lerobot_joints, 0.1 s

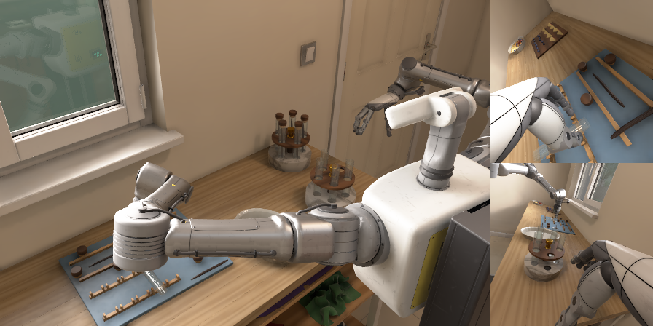R joints 59 84 -49 93 142 -76 -46, 559 -366 1025, -24 28 -93, 35 92 18, 104, tips 9 -10 133, 25 112 135, 6 113 135, -11 113 131. L joints 68 92 -82 117 74 -89 140, 529 539 919, 2 -18 -98, 13 -98 18, 19, tips 15 -26 134, 16 -76 135, 7 -47 81, -11 -43 72. Torso joints 669. Base. Camera -424 741 1799, 73 -42 -54, -51 -86 -1
{"right_j1.pos": 59.3, "right_j2.pos": 84.4, "right_j3.pos": -49.4, "right_j4.pos": 92.6, "right_j5.pos": 142.1, "right_j6.pos": -75.7, "right_j7.pos": -45.6, "right_grip.pos": 100, "right_thumb_x.pos": 8.8, "right_thumb_y.pos": -10.0, "right_thumb_z.pos": 133.1, "right_index_x.pos": 24.9, "right_index_y.pos": 112.3, "right_index_z.pos": 134.9, "right_middle_x.pos": 6.5, "right_middle_y.pos": 112.7, "right_middle_z.pos": 135.3, "right_ring_x.pos": -11.3, "right_ring_y.pos": 113.1, "right_ring_z.pos": 131.3, "left_j1.pos": 68.4, "left_j2.pos": 92.1, "left_j3.pos": -82.2, "left_j4.pos": 116.6, "left_j5.pos": 74.3, "left_j6.pos": -89.4, "left_j7.pos": 139.6, "left_grip.pos": 18, "left_thumb_x.pos": 14.6, "left_thumb_y.pos": -26.2, "left_thumb_z.pos": 134.0, "left_index_x.pos": 16.4, "left_index_y.pos": -75.6, "left_index_z.pos": 135.4, "left_middle_x.pos": 7.2, "left_middle_y.pos": -47.2, "left_middle_z.pos": 80.5, "left_ring_x.pos": -10.6, "left_ring_y.pos": -43.5, "left_ring_z.pos": 71.6, "t1.pos": 669.0, "forward.pos": 0.0, "left.pos": 0.0, "turn_left.pos": 0.0}

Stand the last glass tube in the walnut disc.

{"right_j1.pos": 59.4, "right_j2.pos": 84.4, "right_j3.pos": -49.4, "right_j4.pos": 92.6, "right_j5.pos": 142.1, "right_j6.pos": -75.7, "right_j7.pos": -45.6, "right_grip.pos": 100, "right_thumb_x.pos": 8.8, "right_thumb_y.pos": -9.9, "right_thumb_z.pos": 133.1, "right_index_x.pos": 24.9, "right_index_y.pos": 112.2, "right_index_z.pos": 134.9, "right_middle_x.pos": 6.5, "right_middle_y.pos": 112.7, "right_middle_z.pos": 135.4, "right_ring_x.pos": -11.4, "right_ring_y.pos": 113.0, "right_ring_z.pos": 131.4, "left_j1.pos": 67.7, "left_j2.pos": 91.7, "left_j3.pos": -82.5, "left_j4.pos": 116.5, "left_j5.pos": 73.7, "left_j6.pos": -88.8, "left_j7.pos": 139.9, "left_grip.pos": 18, "left_thumb_x.pos": 14.8, "left_thumb_y.pos": -25.5, "left_thumb_z.pos": 133.6, "left_index_x.pos": 16.9, "left_index_y.pos": -75.5, "left_index_z.pos": 135.0, "left_middle_x.pos": 7.2, "left_middle_y.pos": -47.1, "left_middle_z.pos": 80.6, "left_ring_x.pos": -10.6, "left_ring_y.pos": -43.5, "left_ring_z.pos": 71.8, "t1.pos": 669.0, "forward.pos": -0.1, "left.pos": -0.1, "turn_left.pos": 0.0}
